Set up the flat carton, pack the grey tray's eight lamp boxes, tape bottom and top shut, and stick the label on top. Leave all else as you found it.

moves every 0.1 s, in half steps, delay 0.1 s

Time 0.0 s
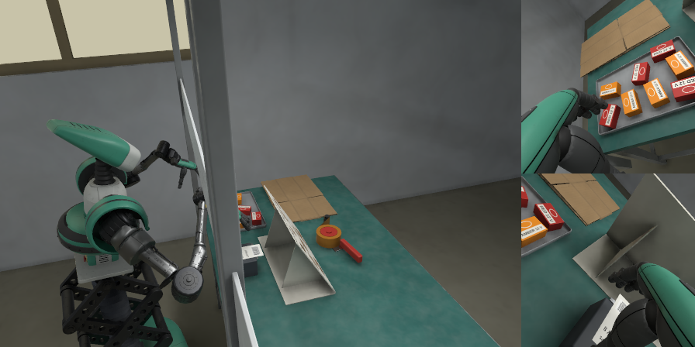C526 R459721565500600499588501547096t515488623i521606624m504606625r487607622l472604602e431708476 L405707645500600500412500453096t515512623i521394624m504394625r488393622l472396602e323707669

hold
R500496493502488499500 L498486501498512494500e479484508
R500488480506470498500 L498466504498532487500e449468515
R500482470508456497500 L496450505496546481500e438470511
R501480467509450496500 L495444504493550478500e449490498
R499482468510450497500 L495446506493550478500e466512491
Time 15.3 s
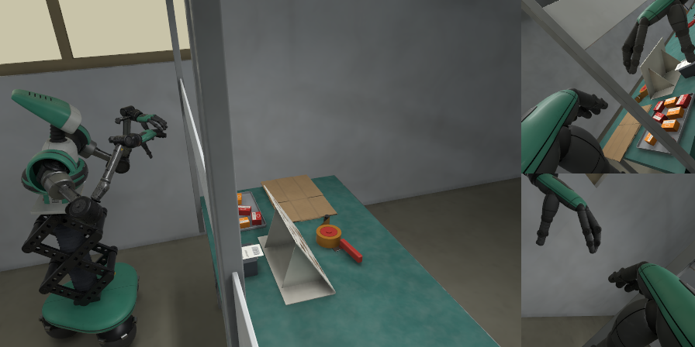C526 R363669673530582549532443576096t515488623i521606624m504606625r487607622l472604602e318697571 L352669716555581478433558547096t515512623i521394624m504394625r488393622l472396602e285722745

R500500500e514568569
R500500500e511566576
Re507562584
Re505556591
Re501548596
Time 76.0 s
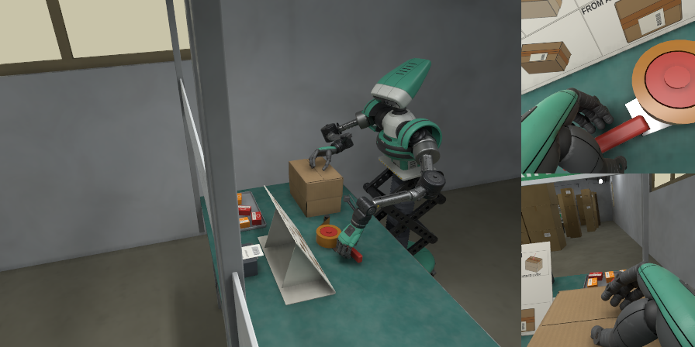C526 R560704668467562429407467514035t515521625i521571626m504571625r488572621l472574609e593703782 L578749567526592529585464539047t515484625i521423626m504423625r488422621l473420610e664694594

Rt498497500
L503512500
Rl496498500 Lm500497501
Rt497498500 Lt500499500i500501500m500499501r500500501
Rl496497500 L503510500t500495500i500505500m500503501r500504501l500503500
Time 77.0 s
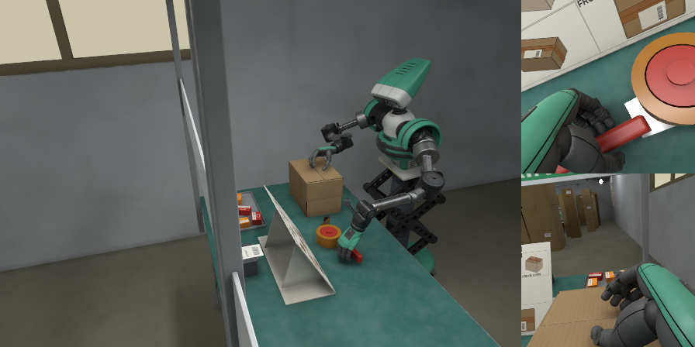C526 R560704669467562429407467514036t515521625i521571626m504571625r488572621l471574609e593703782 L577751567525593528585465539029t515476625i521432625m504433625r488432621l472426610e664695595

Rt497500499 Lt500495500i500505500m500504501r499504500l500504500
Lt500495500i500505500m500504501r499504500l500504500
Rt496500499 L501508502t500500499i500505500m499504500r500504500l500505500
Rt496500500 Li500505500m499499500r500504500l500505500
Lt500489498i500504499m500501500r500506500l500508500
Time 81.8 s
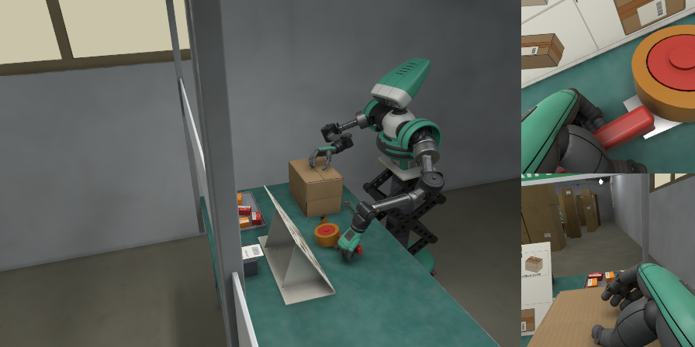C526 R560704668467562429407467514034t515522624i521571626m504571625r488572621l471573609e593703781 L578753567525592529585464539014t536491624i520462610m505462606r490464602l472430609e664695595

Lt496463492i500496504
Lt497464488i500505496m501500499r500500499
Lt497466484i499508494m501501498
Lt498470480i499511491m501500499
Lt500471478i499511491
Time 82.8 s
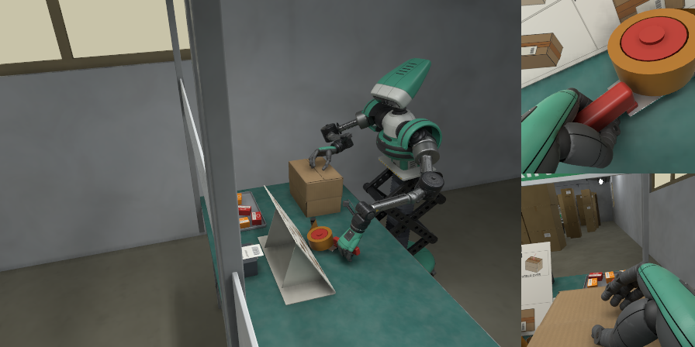C526 R560704668467562429407467514034t515522624i521571626m504571625r488572621l471573610e593703781 L578753567526592528585464539000t535440606i520460608m505463605r490464601l472430609e664695595

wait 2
Rl497498500
L497496500
hold
Rl496498499
hold
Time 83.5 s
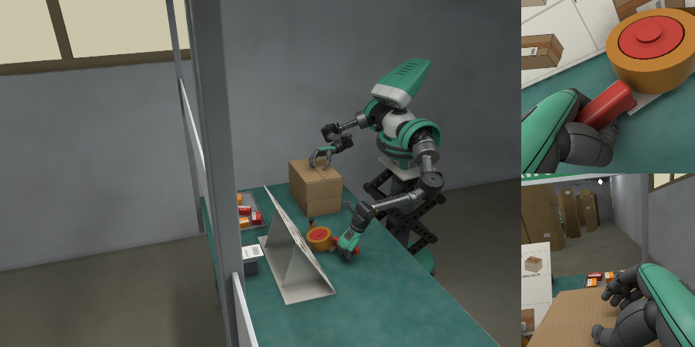C526 R560704668466562429407467515034t515522624i521571626m504571625r488572621l472573610e593703781 L578753567526592528585464539000t535439605i520460608m505463605r490464601l472430609e663695595

L499498498
Lt497496503i499509491m501507491r501508490l500509500
Lt497495502m500508490l501513498
Lt497493500m500508489r501507490l502513498
Lt499492497m500506490r501506489l504512496
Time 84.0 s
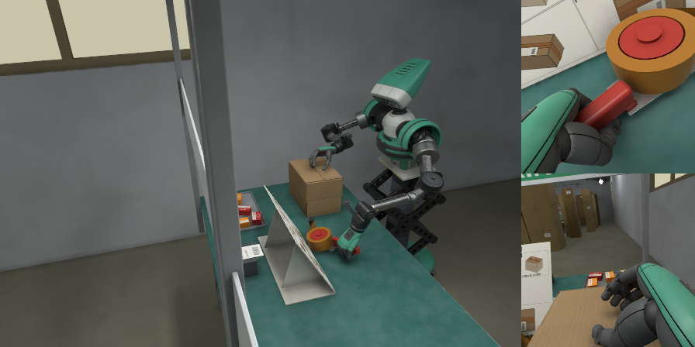C526 R560704668467562429407467514034t515523624i521571626m504571625r488572621l471573609e593703781 L578753567526592529585464539000t535441611i520461605m505469597r491471592l472440608e663695595

Lt500493497m500503491r501505490l504511496
Lt501493497m500501493r500503491l504510495
Lt503494498m500500495r500501494l504510494
Li499507493m500499495r500499495l504510494
Lm500499495r500499495l504509493
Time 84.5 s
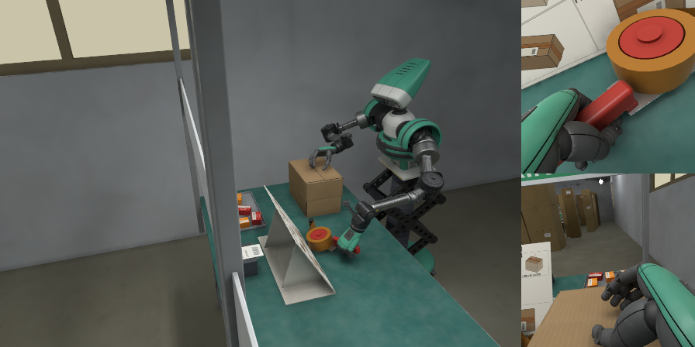C526 R560704668467562429407467514034t515523624i521571626m504571625r488572621l471573609e593703781 L578753567526592529585464539000t538438611i520462605m505473585r492476579l478456601e663695595

hold
Lt506496497i499506494m500499496r500499496l503508492
Li499507493m501499495r500499496l504507492
Lt505496498m501498496l504507491
L498468501i499505494m501498496r499498498l504506492
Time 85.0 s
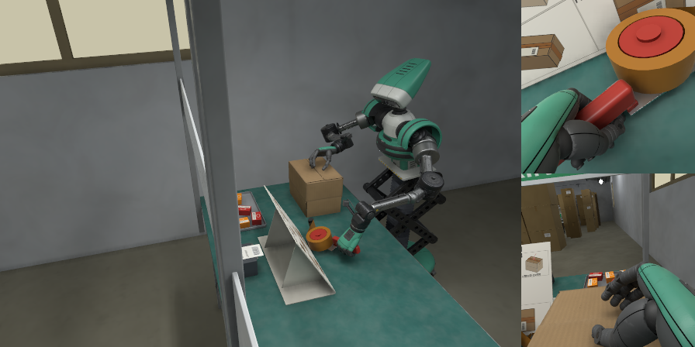C526 R560704668467562429407467514034t515523624i521571626m504571625r488572621l471573609e593703781 L578753567526592529585464539000t543438611i520464601m505472579r492475575l481467593e663695595

Rl497497501 L495412504498502504500t502495498m500498497l504504493
L487366510494506512500t500495498i499505494l503502494
L479350518487514522500
Rt497497500 L470352527481522531500
L467356532477524537500t497495498i499505494l503501495e530460487
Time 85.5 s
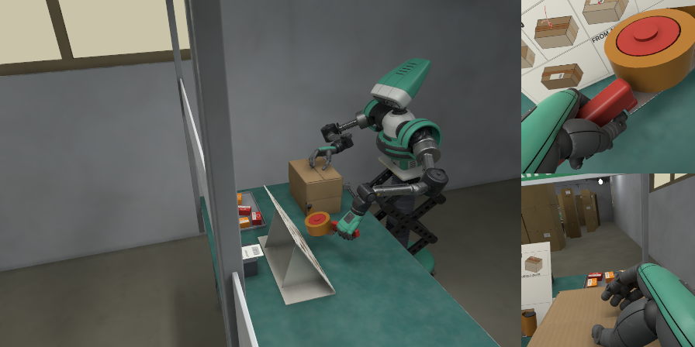C526 R560704668467562429407466514034t515523624i521571626m504571625r488572621l471573610e593703781 L575727569519596519590475536000t544438612i520465598m506471577r492475574l482473583e668687592

L465360533477526537500t495495499l503501494e523464491
L465360533477526537500t494495500i499506493l503501495
Rl497498499 L465362533479526538500l503500498
L467362532477526539500i499506493
L468364531479524538500t499493497
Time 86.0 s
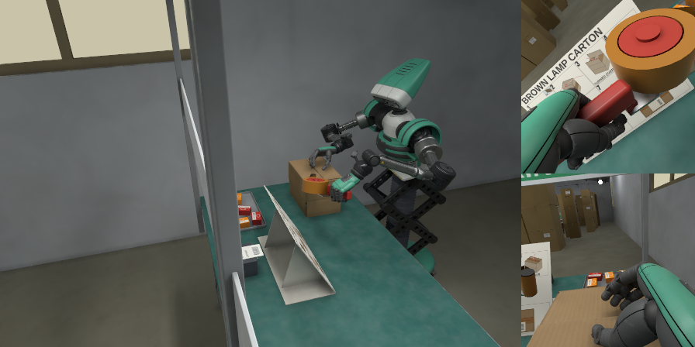C526 R560704668466562429407466515034t515523624i521571626m504571625r488572621l472573610e593703781 L566695576493600497598507518000t542440615i520465597m506470577r492475574l482473580e670681590

Rl496497500 L467362532479524538500
L466366535476526538500
L465368541475528536500
Rl497497500 L461380551472528536500
L455394570468528534500
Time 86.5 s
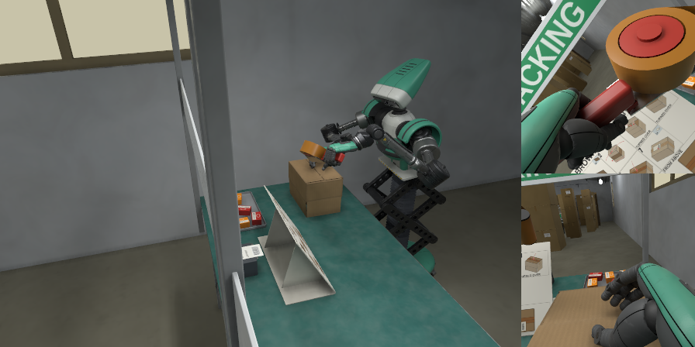C526 R560704668467562429407467514034t515522624i521571626m504571625r488572621l471573609e593703781 L556661584460589480592539489000t542441615i520465596m506470577r492474574l482473580e663679592

L449418592463530527500e450494517
Rt497496500 L446440612459530523500
L443458622458530521500
L443468629459530518500
L443472629457530516500
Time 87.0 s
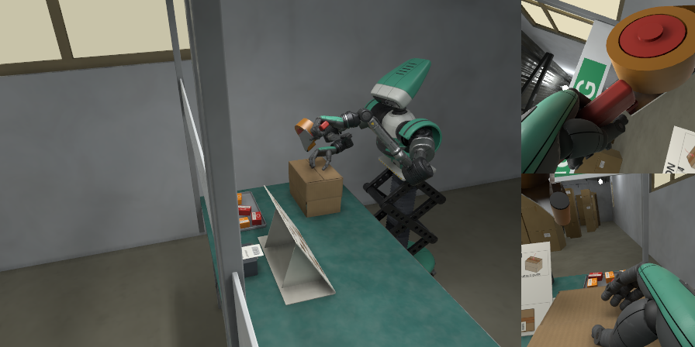C526 R560704668467562429407467514034t515522624i521571626m504571625r488572621l472573609e593703781 L540640610432565465571546447000t542441615i519466595m506470577r492474574l482473580e645678598

L443472629457530516500
L445474628457530516500
Rt497497501l496497501 L446474629457530516500
L452480630458526514500
L463486635461524511500e450472550
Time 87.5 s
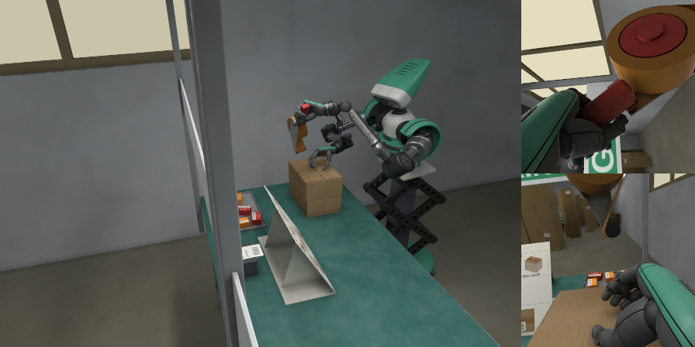C526 R560704668467562429407467515034t515522624i521571626m504571625r488572621l472573610e593703781 L525632644415539464548525416000t543441615i519466595m506470577r492474574l482473581e628674611

L478496638465520506500e455474550
L496508640470514503500e458478554
Rl497498500 L513518642474508499500e460482557
L526526640478504497500e464482556
L532530638478502494500e465480563
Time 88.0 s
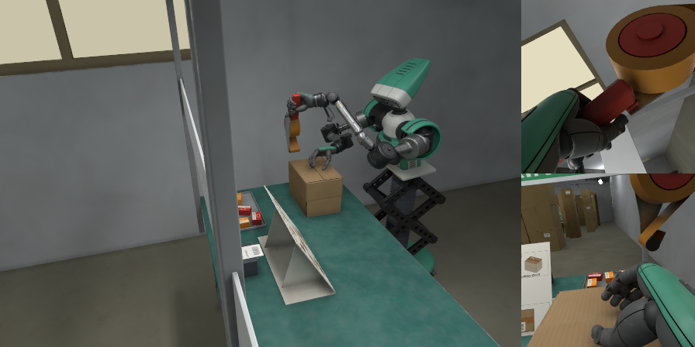C526 R560704668467562429407467514034t515522625i521571626m504571625r488572621l472573610e593703781 L522633676410526465536501407000t543441615i519466595m506470577r492474574l482473581e619669621

Rl496498499 L534530637480502493500e467474569
Rt496497500 L534532637480500493500
L534532637480500493500
L527524607485500493500
L516510555
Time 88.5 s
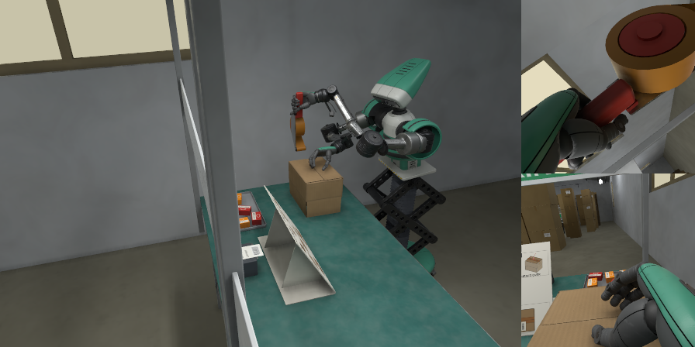C526 R560704668467562429407467514034t515522625i521571626m504571625r488572621l472573609e593703781 L530641711411522461535480409000t543440615i519466595m506470577r492474574l482473581e610662640

hold
L500498493502500499500
Rl497499501 L499500496
Rt497498499 L498522504500502500500
L496560511496502501500
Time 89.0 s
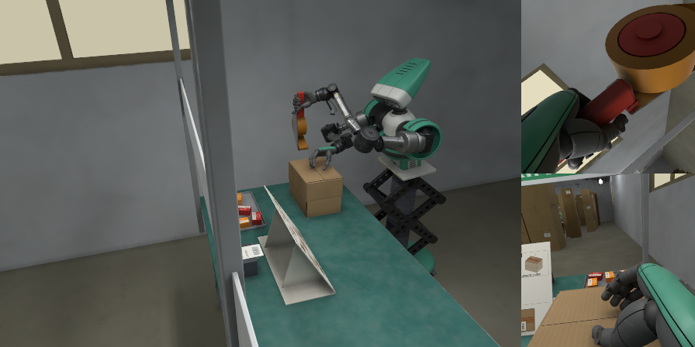C526 R560704668467562429407467514034t515522625i521571626m504571625r488572621l472573609e593703781 L532643718411522460535477409000t543440615i519466595m506470577r492474574l482473581e609662645

Rl496498500 L494592509493502500500
Rt497497500l496498500 L495602504492500499500
L502586486
L510552463499500498500
L511522457495500496500
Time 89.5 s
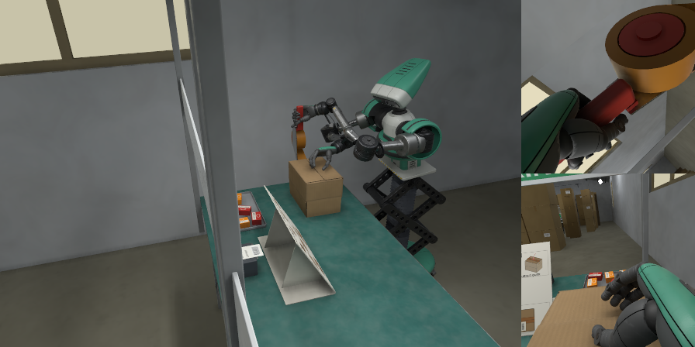C526 R560704668467562429407467514034t515522624i521571626m504571625r488572621l472573610e593703781 L532664718411519460534472411000t543440615i519466595m506470577r492474574l482473581e610673640

Rt497498501 L505508474486500495500
L502508493480500493500e500478503
L499510498474500492500
L499508496477500492500t500495498
L500506493t501497499
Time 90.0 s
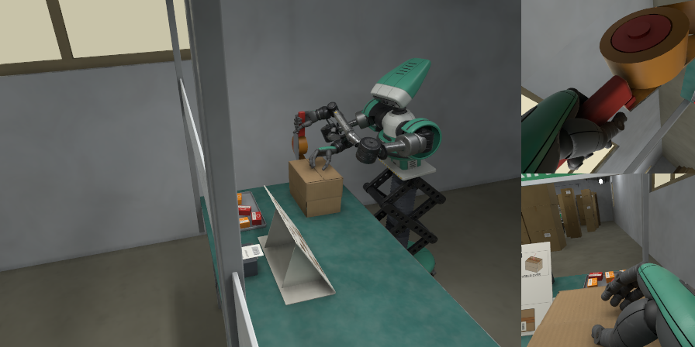C526 R560704669467562429407467514034t515522624i521571626m504571625r488572621l472573610e593703781 L533667714411516458533459415000t542437614i520464596m506470576r492475574l482473580e610670639

Rl496499500
Lt499497500
Lt497497500i498508493
L500490493t493497500m500499500
L500474493490500497500
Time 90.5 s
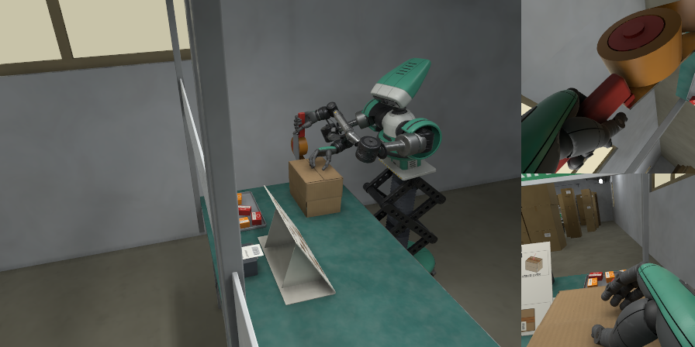C526 R560704669467562429407467514034t515523624i521571626m504571625r488572621l472573610e593703781 L533667713411516457533458415000t542438616i520463597m507471576r492476574l483473580e610670639

L501458494
L501452494489500496500t499496499
Rt497497500 L500450493492502496500t497496499
L500448493496502498500t497495499
L500452493499500498500t498493498
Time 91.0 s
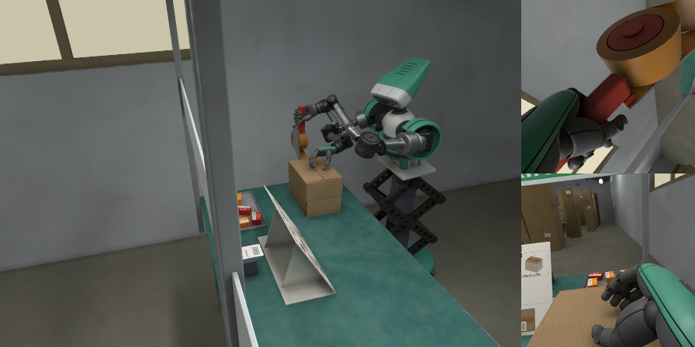C526 R560704669467562429407467514034t515522624i521571626m504571625r488572621l472573610e593703781 L533656713411516457533458415000t541440617i520463597m507471576r492476574l482473580e610665641

L499454496502500499500t500493497
L505462476508500501500t501492496
L513470443521502505500
L518482420526502505500
L518498417525500504500
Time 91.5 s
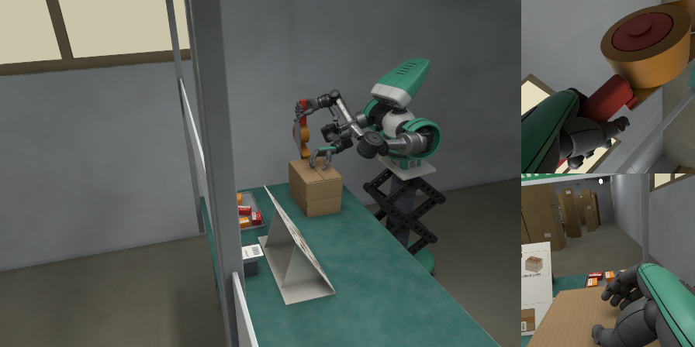C526 R560704668467562429407467514034t515523624i521571626m504571625r488572621l472573610e593703781 L535649706411518459534468411000t542443619i520464596m507470577r492475575l482473580e611664637

L514512432518500501500
L510520453511500502500e528524450
L506518471
Rt498497500 Lt497492497i499507492
Lt496493498
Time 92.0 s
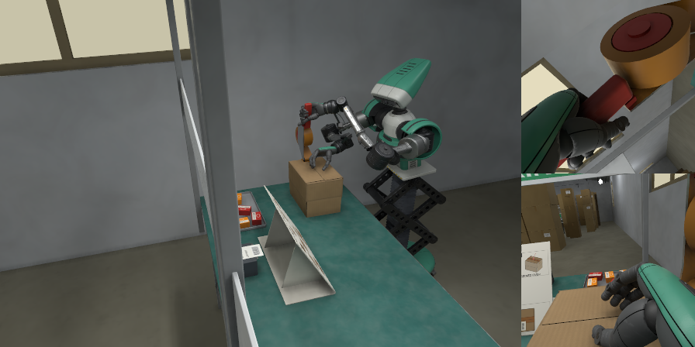C526 R560704668467562429407467514034t514522624i521571626m504571625r488572621l472574610e593703781 L539650693410521462534481408000t542443619i520465596m506471577r492475574l482473580e619671621

Rt499497500 Lt495494499
hold
Li498506493
L496512501497498500500
Rt499498501 L492512506497496500500
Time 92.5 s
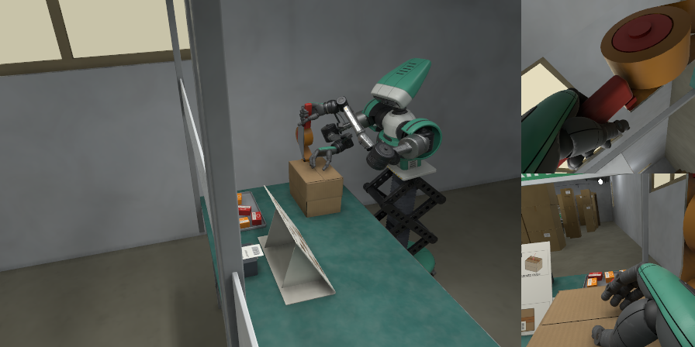C526 R560704668467562429407466514035t514522624i521571626m504571625r488572621l472573609e593703781 L538650693410521462535481408000t539446621i519465595m506471577r492475574l482473580e618671622

L492512509497496500500
L492512506
hold
Rt499498500 L496512501
hold
Le498514504
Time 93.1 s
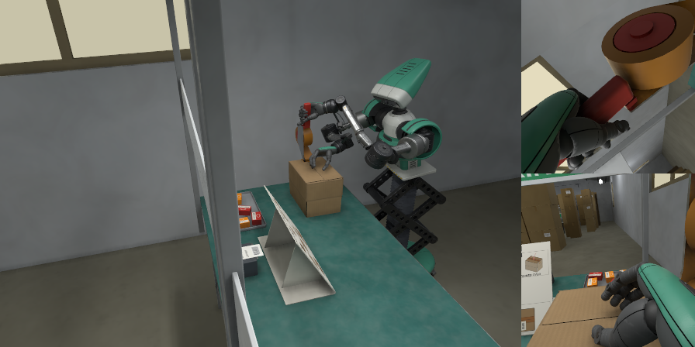C526 R560704669467562429407467514034t515522625i521571626m504571625r488572621l472574610e593703781 L538650694411522460536480409000t539447621i519465595m506470577r491474574l482473580e617671623

Le490540517
Le484566532
Rt500498500 L496514501e482578546
Le485580553
L494514502e490578560
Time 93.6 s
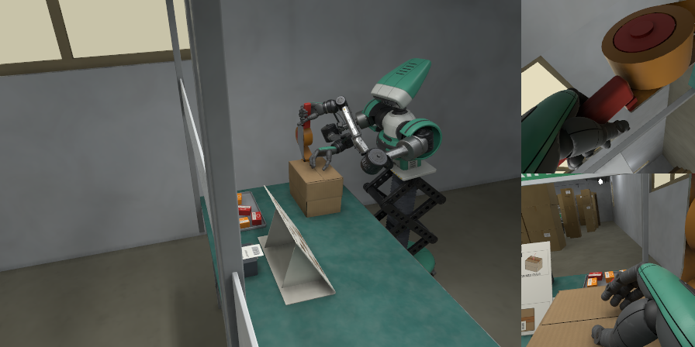C526 R560704669467563429407467514035t515522624i521571626m504571625r488572621l472573609e593703781 L538650694411522460536480409000t539447621i519465594m506470577r491474574l482473580e614684632

Le492574566
L496514501e497560557
Rt499499500l496498500 Le501536532
Rt499499500
hold
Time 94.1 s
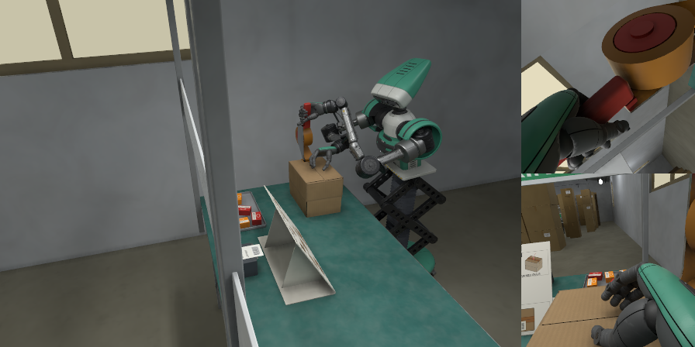C526 R560704669467562429407466514035t515522624i521571626m504571625r488572621l472574609e593703781 L538650694411522460536481409000t539447621i519465594m506470577r491474574l482473580e612695643

hold
R518488494499500498500
R542470489498502501500t499500500
R562472486496506508500l498500500e495502464
R573490484497508512500t500501500l502501500e501508457 L496514495
R577504483496510515500l503502500e505516449 L499512468507498502500e516510458
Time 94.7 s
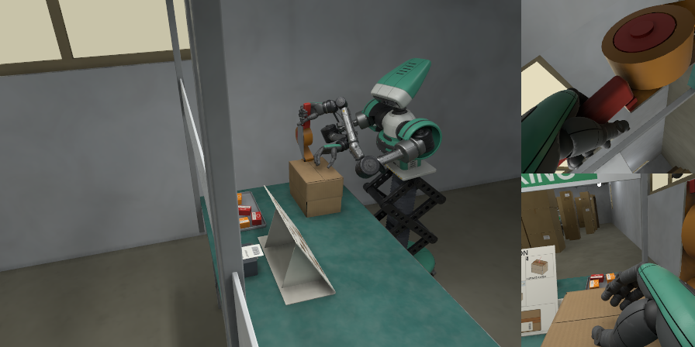C526 R569700667463560429409463517035t514521624i521571626m504571625r488572621l469572610e592704775 L538650694411522460536481409000t539447621i519465594m506470577r491474574l482473580e612695643

R574508483496508515500t501501500l503501500e508516447 L505512436516498505500e533522431
R561526482498508511500e511520457 L516516401526500508500
R547538486499506508500e513520470 L525520379529500509500
R524532492 L531526363530500510500
L531530357530500510500
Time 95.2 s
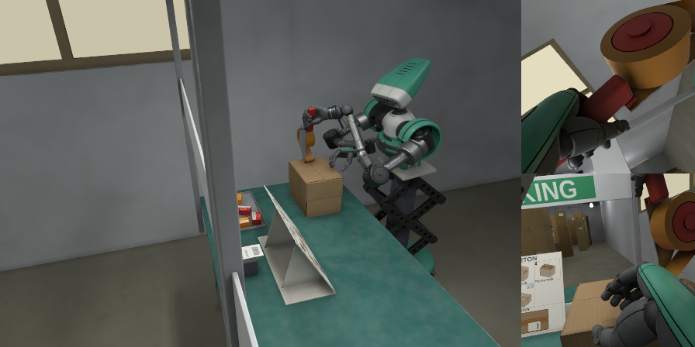C526 R584704663452554431414455524034t515522624i521571626m504571625r488572621l472574609e595707766 L541651677410525464537499407000t540446621i519464595m506470577r492475574l482473580e621701629

L533536353529500509500e608572438
R499502498 L535538352528498507500e608566455
L535540355528498507500e606558469
Rl498498500 L531540360525498507500t496492497e599548482
Rl498497500 L528540370522498506500t494493498e582542494
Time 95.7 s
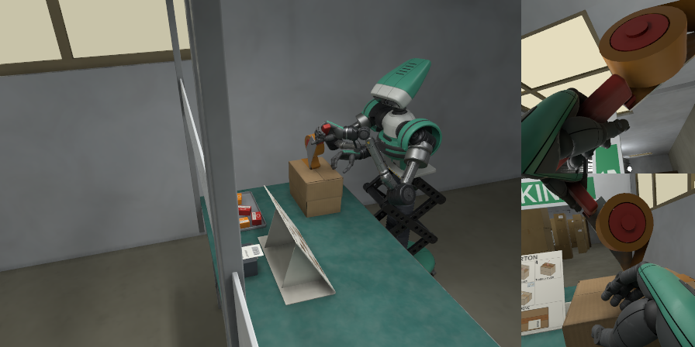C526 R585705663452554431415454524034t515522624i521571626m504571625r488572621l473575609e595708766 L552659637408527472536532412000t540445621i520464595m507470577r492475574l482473580e652721615

L527540378519498506500t493494499e564534502
L525540389518498504500t492496499e550530510
L522540399518498504500t494495499e536526515
Rl498496499 L517538418515498504500t494494498
L514536438512498503500
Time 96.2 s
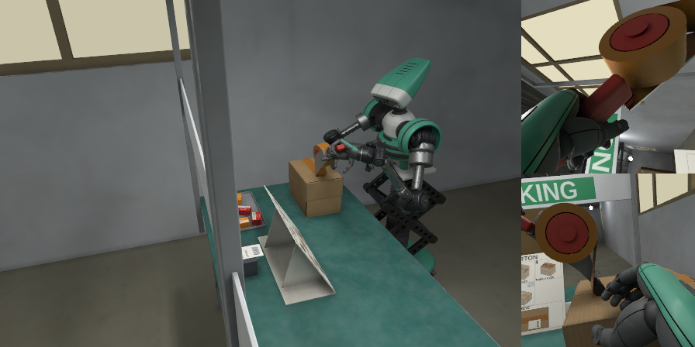C526 R585705663452554431415454524034t515522624i521571626m504571625r488572621l473575609e595708766 L559667609406527478533552422000t539445620i520464595m507471576r492475574l482473580e663728618

L505524464506498501500
Rl498496500 L499514486499500498500
Rl498495500
L498506501
L499506498
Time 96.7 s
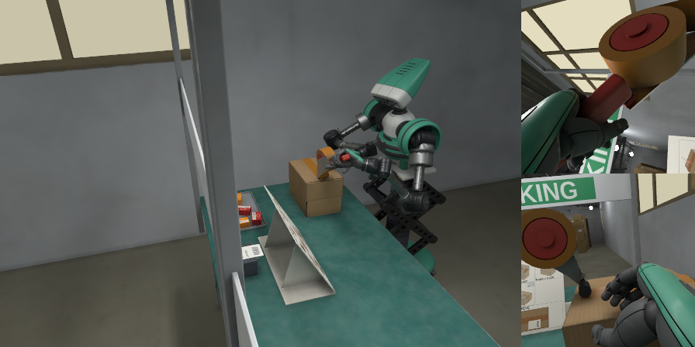C526 R585705663452554431415454524034t515522624i521571626m504571625r488572621l473574608e595708766 L560670603406526480532558425000t539444620i520464595m507471576r492475574l482473580e664729619

R502506499l497495501 L502506489492504506500
R502510499 L503506478490510513500
L506508471492512516500
L507510465493510515500
R498508497 L506516461497506510500
